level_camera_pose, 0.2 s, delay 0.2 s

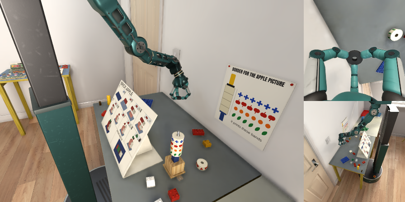R 184 441 879, 0 100 0, -90 0 43, 33, tips 0 -25 136, 22 13 136, -21 12 136. Base. Camera 1304, 1 47 88, 100 -2 0
R546610470500600500410500543033t500500500i500500500m500500500 B500500500

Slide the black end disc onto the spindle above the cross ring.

R544606453500600500412500547019t500508495i489493493m511494494
